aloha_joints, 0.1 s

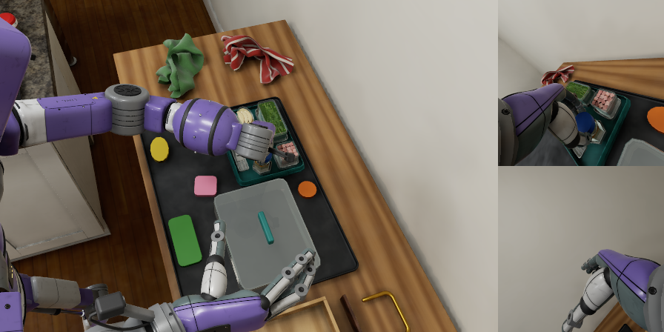R joints 68 68 -6 139 -128 67 -53, 461 -208 1378, 65 75 -13, 76 -64 7, 96, tips 15 -12 123, 21 106 124, 4 106 125, -13 107 122. L joints 85 18 -66 64 25 -99 96, 632 187 938, 0 1 -100, -50 -87 -1, 37, tips 15 -21 124, 24 -73 125, 6 -72 125, -10 -42 56. Torso joints 478. Base. Camera 361 -395 1897, 20 49 -85, 95 -32 4
[1.485, 0.321, -1.144, 1.118, 0.430, -1.725, 1.675, 0.38, 0.015, -0.021, 0.124, 0.024, -0.073, 0.125, 0.006, -0.072, 0.125, -0.010, -0.042, 0.056, 1.183, 1.194, -0.099, 2.427, -2.236, 1.176, -0.928, 1.00, 0.015, -0.012, 0.123, 0.021, 0.106, 0.124, 0.004, 0.106, 0.125, -0.013, 0.107, 0.122, 0.478, 0.000, 0.000, 0.000]

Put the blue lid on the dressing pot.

[1.481, 0.325, -1.139, 1.121, 0.434, -1.720, 1.675, 0.23, 0.016, -0.036, 0.121, 0.023, -0.063, 0.123, 0.006, -0.064, 0.123, -0.010, -0.042, 0.056, 1.184, 1.194, -0.099, 2.427, -2.236, 1.176, -0.928, 1.00, 0.015, -0.012, 0.123, 0.021, 0.106, 0.124, 0.004, 0.106, 0.125, -0.013, 0.107, 0.122, 0.478, 0.000, 0.000, 0.000]
